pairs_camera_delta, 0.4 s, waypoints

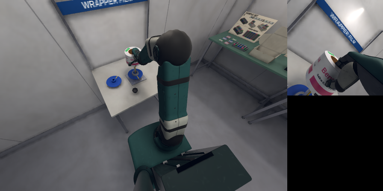R -73 -316 803, -14 8 99, -25 -97 5, 34, tips 16 20 124, 21 69 125, 5 70 126. Base. Camera 782, 0 -55 -83

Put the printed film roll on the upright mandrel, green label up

position x=+1 y=+41 z=+62 rotation rx=+1.3 ry=-0.3 rz=+0.3 grip=-15 thumb thumb_x=+6 thumb_y=+43 thumb_z=-17 index index_x=+0 index_y=-22 index_z=-7 middle middle_x=-1 middle_y=-15 middle_z=-6 | base forward=+0 left=+0 turn_left=+0.0
